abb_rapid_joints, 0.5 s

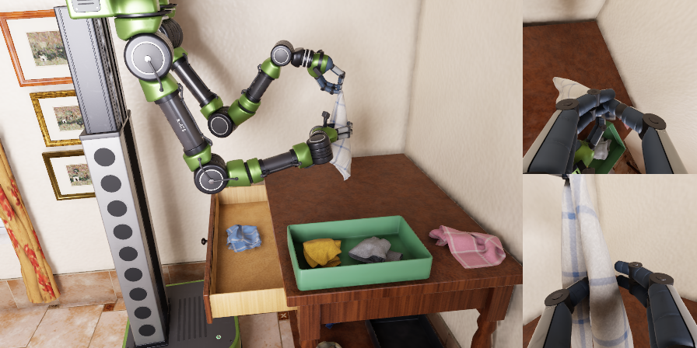R joints 0 13 90 86 -75 13, 687 -34 1070, 82 57 0, 57 -82 1, 14, tips 0 -16 146, 12 15 146, -12 15 147. L joints -26 28 115 -8 -67 159, 679 3 1202, 67 8 -74, 64 -56 52, 0, tips 0 -1 139, 12 -1 142, -12 -8 145. Torso joints 651. Base. Camera 212 -1309 1542, 12 89 -43, 99 -16 -5
T_ROB_R: MoveAbsJ [-0.4,12.5,90.1,86.1,-74.6,12.8], vmax, fine, tool0;
T_ROB_R: g_MoveTo 14.3;
T_ROB_R: Set_thumb [0.0,-16.3,145.7];
T_ROB_R: Set_index [11.5,15.0,146.5];
T_ROB_R: Set_middle [-11.5,15.2,146.7];
T_ROB_L: MoveAbsJ [-25.9,28.1,115.2,-8.4,-66.9,159.5], vmax, fine, tool0;
T_ROB_L: g_MoveTo 0.0;
T_ROB_L: Set_thumb [0.0,-0.5,139.1];
T_ROB_L: Set_index [11.5,-1.5,142.5];
T_ROB_L: Set_middle [-11.5,-7.7,145.3];
Set_torso [650.6];
Set_base [0.0,0.0,0.0];

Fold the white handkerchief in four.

T_ROB_R: MoveAbsJ [0.2,11.9,91.0,86.2,-75.2,13.0], vmax, fine, tool0;
T_ROB_R: g_MoveTo 14.7;
T_ROB_R: Set_thumb [0.0,-16.5,145.8];
T_ROB_R: Set_index [11.5,15.4,146.6];
T_ROB_R: Set_middle [-11.5,15.5,146.8];
T_ROB_L: Set_thumb [0.0,-16.5,129.1];
T_ROB_L: Set_index [11.5,13.0,134.5];
T_ROB_L: Set_middle [-11.5,12.8,133.9];
Set_base [0.1,0.0,0.0];
